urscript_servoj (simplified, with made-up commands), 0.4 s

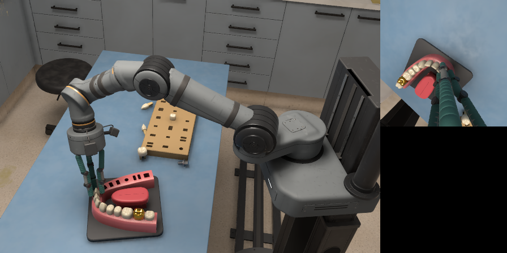R joints -20 40 61 62 -7 80 -126, 638 -24 924, -8 30 -95, 96 -23 -15, 22. Torso joints 820. Base. Camera 505 818 1869, -13 -76 -64, -99 12 5
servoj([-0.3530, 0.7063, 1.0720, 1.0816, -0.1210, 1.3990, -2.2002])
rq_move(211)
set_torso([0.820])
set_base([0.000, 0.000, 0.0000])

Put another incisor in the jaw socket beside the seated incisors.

servoj([-0.5543, 0.8316, 0.9938, 1.2060, -0.2354, 1.1511, -1.9529])
rq_move(220)
set_base([0.000, 0.000, -0.0002])
